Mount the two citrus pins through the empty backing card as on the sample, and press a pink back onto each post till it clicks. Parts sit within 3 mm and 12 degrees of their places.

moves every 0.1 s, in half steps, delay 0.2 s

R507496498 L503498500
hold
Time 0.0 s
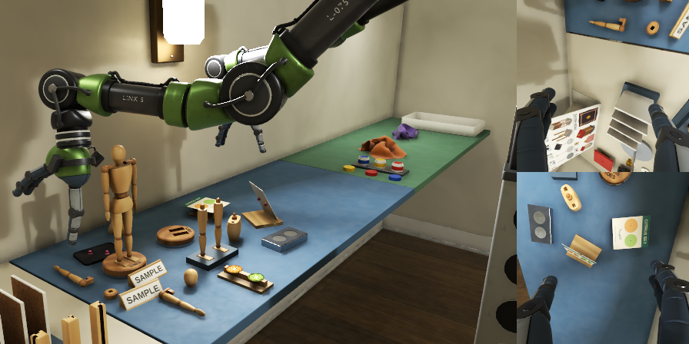C517 R488591609500600500412500548126t500425646i512574647m488574647e543504577 L402590464453588507576545454126t500575645i512426647m488426647e500529451

hold
hold
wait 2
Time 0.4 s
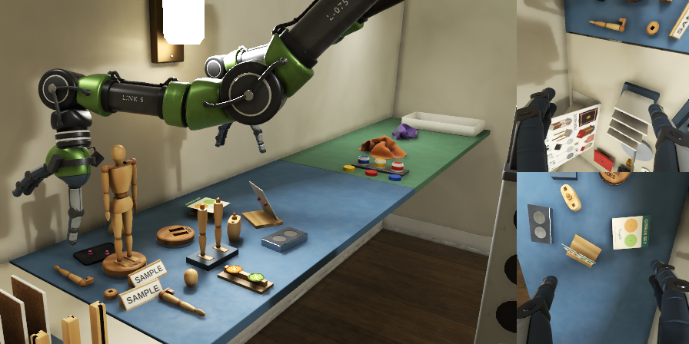C517 R488591609500600500412500548126t500425646i512574647m488574647e542503578 L402590464453588507576545454126t500575645i512426647m488426647e500529451

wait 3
R507498495500498503500t500501500i500499500m500499500 L510498498500502500500t500499500i500501500m500501500
R498506490497488510500t500509500i500491500m500491500 L539502494496516499500t500491500i500509500m500509500
R488516483492476519500t500512500i500488500m500488500 L576506488490532497500t500488500i500512500m500512500
R476524475488464529500t500511500i500489500m500489500 L618510481484550497500t500489500i500511500m500511500
R470530467486454535500t500510499i500490499m500490499 L644510477481560497500t500489500i500511500m500511500
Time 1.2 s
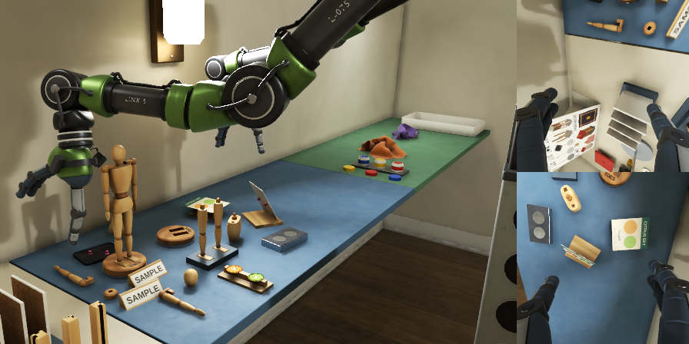C517 R486592608496600498410497544116t500433646i512566647m488566647e544507576 L406591463454588509573543448117t500568646i512434647m488434647e504532451

R470528462485448542500t500511500i500489500m500489500 L660508474480566496500t500489500i500511500m500511500
R472522456484446544500t500511500i500489500m500489500 L666502472480568493500t500489500i500511500m500511500
R480512449486446545500t500512500i500488500m500488500 L666496472476568491500t500489500i500511500m500511500
R485502446487446544500t500511500i500489500m500489500 L665492474476568488500t500489498i500511497m500511497
